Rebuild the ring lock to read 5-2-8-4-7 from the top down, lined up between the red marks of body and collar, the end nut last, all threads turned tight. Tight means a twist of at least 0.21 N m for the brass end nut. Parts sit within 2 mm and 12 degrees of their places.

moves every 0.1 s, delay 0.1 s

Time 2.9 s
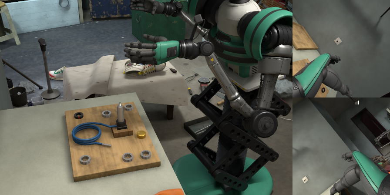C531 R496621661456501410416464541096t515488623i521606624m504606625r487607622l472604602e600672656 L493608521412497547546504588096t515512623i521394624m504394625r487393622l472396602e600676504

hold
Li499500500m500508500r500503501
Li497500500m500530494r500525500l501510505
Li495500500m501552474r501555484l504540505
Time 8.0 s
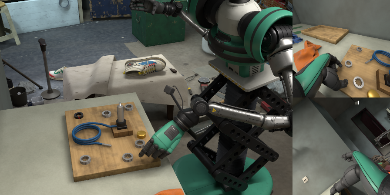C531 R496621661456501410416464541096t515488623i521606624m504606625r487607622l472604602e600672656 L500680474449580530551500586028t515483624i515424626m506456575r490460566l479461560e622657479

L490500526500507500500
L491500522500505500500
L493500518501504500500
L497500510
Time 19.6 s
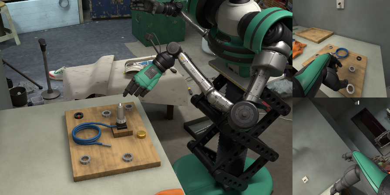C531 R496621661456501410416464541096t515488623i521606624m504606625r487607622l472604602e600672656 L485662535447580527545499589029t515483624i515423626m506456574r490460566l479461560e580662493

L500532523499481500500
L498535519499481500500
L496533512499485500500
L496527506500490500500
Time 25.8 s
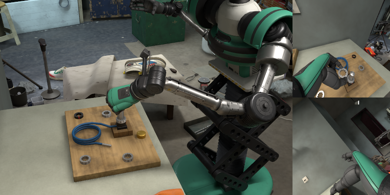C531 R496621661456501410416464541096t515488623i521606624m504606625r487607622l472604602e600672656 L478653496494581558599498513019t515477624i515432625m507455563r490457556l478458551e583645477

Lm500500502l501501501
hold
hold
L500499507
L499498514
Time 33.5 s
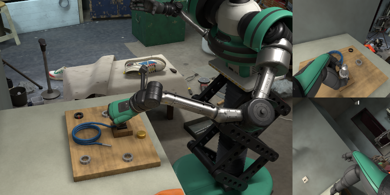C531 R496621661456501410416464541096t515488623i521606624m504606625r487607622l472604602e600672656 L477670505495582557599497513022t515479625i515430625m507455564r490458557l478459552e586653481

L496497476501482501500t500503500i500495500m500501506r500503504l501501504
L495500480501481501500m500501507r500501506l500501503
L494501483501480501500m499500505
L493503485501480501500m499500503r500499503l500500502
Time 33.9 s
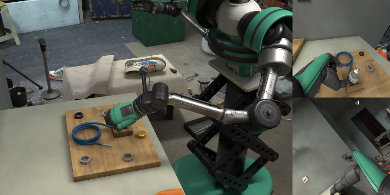C531 R496621661456501410416464541096t515488623i521606624m504606625r487607622l472604602e600672656 L476669495481581555594498535028t515483625i515424625m507456570r490460562l478460555e590653479

L491504485501480501500m500500502r500500502
L490505485500481501500r500500502
L488506485500481501500m500500501l501500502
L488506485500480501500
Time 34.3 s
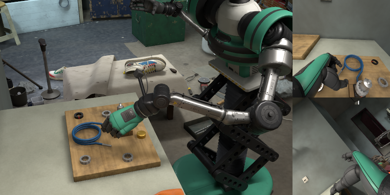C531 R496621661456501410416464541096t515488623i521606624m504606625r487607622l472604602e600672656 L472670489466580549581498559028t515483625i515423625m506457574r490459565l478460557e591655480

L487507485500480501500
L487507485500480501500
L486507485500481502500
L486507484500480502500
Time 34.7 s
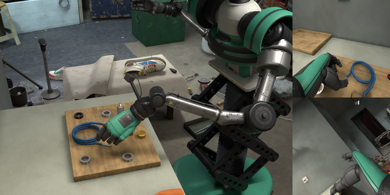C531 R496621661456501410416464541096t515488623i521606624m504606625r487607622l472604602e600672656 L466673482452579539562499579028t515483625i515423625m506457574r490459566l479460559e588658484

L486507484500480501500e484503512
L486507485500480501500e482501512
L485508485499480501500
L485508485499480501500
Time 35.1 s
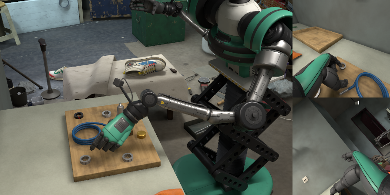C531 R496621661456501410416464541096t515488623i521606624m504606625r487607622l472604602e600672656 L460676475442578525538499593028t515483625i515423625m506457574r490459566l479460559e581659489

L485507486499481501500
L486506486499484501500
L487506487499488501500
L492504491500493501500
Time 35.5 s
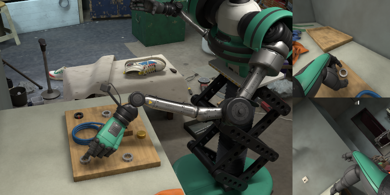C531 R496621661456501410416464541096t515488623i521606624m504606625r487607622l472604602e600672656 L454679468436577508513500599028t515483625i515423625m506457574r490459566l479460559e572658495

hold
hold
hold
L500500500
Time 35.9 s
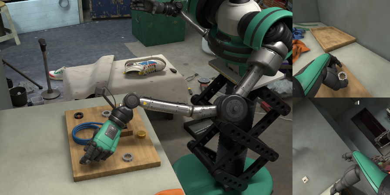C531 R496621661456501410416464541096t515488623i521606624m504606625r487607622l472604602e600672656 L452680466435576505507500600028t515483625i515423625m506457574r490459566l479460559e569657497

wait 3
L501500501
L501502502500499499500
L501504502
L500505502
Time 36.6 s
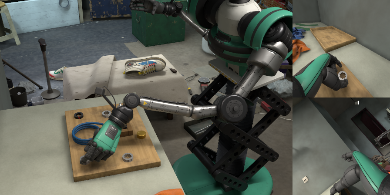C531 R496621661456501410416464541096t515488623i521606624m504606625r487607622l472604602e600672656 L452681466436577504506500600028t515483625i515423625m506457574r490459566l479460559e569657497

L500505501
L500504500
L501504500
L501505500
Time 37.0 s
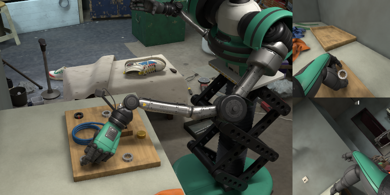C531 R496621661456501410416464541096t515488623i521606624m504606625r487607622l472604602e600672656 L452683467436577504506500600028t515483625i515423625m506457574r490459566l479460559e569658498

L500504500
L500503500
L500503500
hold
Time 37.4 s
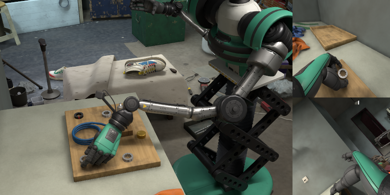C531 R496621661456501410416464541096t515488623i521606624m504606625r487607622l472604602e600672656 L452684467436577504506500600028t515483625i515423625m506457574r490459566l479460559e569658498

L500502500
L500500500
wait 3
Lt499500500
hold
Lt499495500i500505500
L500500500500500499500
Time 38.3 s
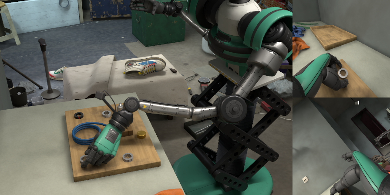C531 R496621661456501410416464541096t515488623i521606624m504606625r487607622l472604602e600672656 L452685467436577504506500600028t515483625i515424625m506457574r490459566l479460559e569658498

Lt500494500i500505500
L500500499500500500500t500495500i500505500
L500500499500500501500t500495500i500505500
Lt499494500i500505500
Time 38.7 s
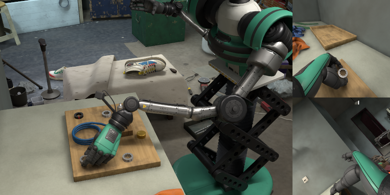C531 R496621661456501410416464541096t515488623i521606624m504606625r487607622l472604602e600672656 L452685467436577504507500600020t516478625i515430626m506457574r490459566l479460559e569658498

Lt499496499i500503499
Lt500491498i501508498m500500498r500500498l500500499
Lt501486496i502513496m500500497r500500497l500500497
Lt500489498i501510498m500500497r500500497
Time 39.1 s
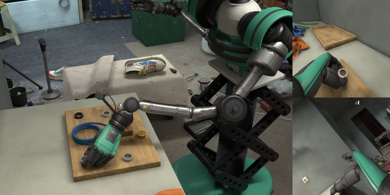C531 R496621661456501410416464541096t515488623i521606624m504606625r487607622l472604602e600672656 L452685467436577504506500600018t516477625i515431625m506456573r490459565l479460558e569658498

L501495501500503500500t500494499i501506499m500500497r500500497l501500498
L502484502500507500500m500500497r500500497l501499498
L504476504500512500500m500500497r500500497l500499498
L507475506500516500500m500500497r500500497l500500498
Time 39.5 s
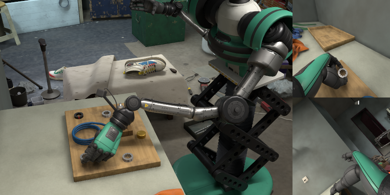C531 R496621661456501410416464541096t515488623i521606624m504606625r487607622l472604602e600672656 L452681467436577508513500599018t515477625i516431625m506456569r490459561l479460555e571658497

L508480508501519500500t500493498m500500497r500499498l500499498
L508484508501521500500m500499498
L508486509501521500500t501491498i501509498m500499498r500499498
L509487510500521500500t501490498i500510498m500499498l500500499
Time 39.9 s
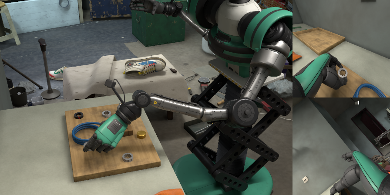C531 R496621661456501410416464541096t515488623i521606624m504606625r487607622l472604602e600672656 L456673471441577525538499592018t515476624i516431625m506456566r490459559l479459553e576657491

L510487511500521500500t502489498i501512497r500499498
L511487512500521500500t501487498i501513497m500500498l500500499
L512487513501521499500t501486497i502514497e510491485
L512487514501521499500r499499499e508490487
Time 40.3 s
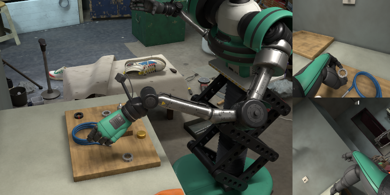C531 R496621661456501410416464541096t515488623i521606624m504606625r487607622l472604602e600672656 L460668476451577540563500578018t516476624i515432625m506455563r490458557l478459552e581655485

L512487514500520500500i502514496e506491489
L511486514500520500500
L512487514501521499500
L512487514501521499500
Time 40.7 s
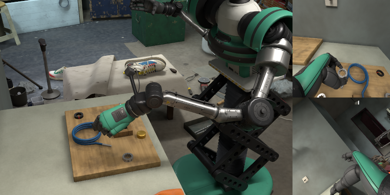C531 R496621661456501410416464541096t515488623i521606624m504606625r487607622l472604602e600672656 L465663483464578552582499557018t516476624i515432625m506455563r490457556l478459551e584652481

L511487515500521500500
L511487515500521500500
L511487516500521500500
L511487515500520499500
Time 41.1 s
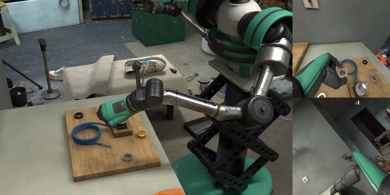C531 R496621661456501410416464541096t515488623i521606624m504606625r487607622l472604602e600672656 L471658489481578560595499531018t516476624i515432625m506455563r490457556l478459551e583649479

L511488516500520499500t500488497i502511497
L511487515500520500500t500486497i502512497
L509490512500516500500t501488497i502511497
L505494506500509500500t501489498i502510498
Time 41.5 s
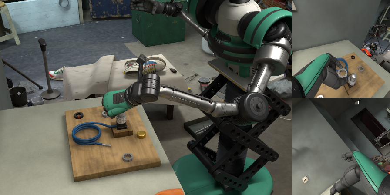C531 R496621661456501410416464541096t515488623i521606624m504606625r487607622l472604602e600672656 L476653495499578562600499504018t515476624i515432625m506455563r490457556l478459551e579646479

Lt501491498i501508498
Lt500494499i500506499
Lm500500501r500500501
Li501506499m500500502l501500501
